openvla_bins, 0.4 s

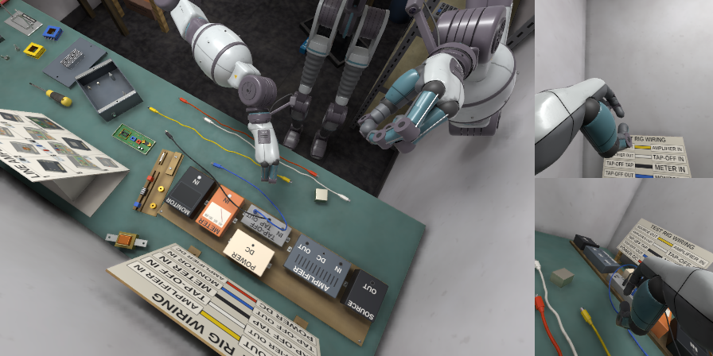R 10 -10 812, 4 65 76, 4 76 -65, 5, tips 24 40 133, 26 77 135, 9 55 92. L 146 -56 383, -72 61 32, 2 -45 89, 5, tips 24 -40 133, 27 -77 135, 8 -54 93. Base. Camera 1650, 3 -33 -94

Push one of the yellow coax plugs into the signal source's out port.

132 123 146 145 181 144 11 128 128 128 128 128 128 128 128 128 128 128 128 128 128 128 11 128 128 128 128 128 128 128 128 128 128 128 128
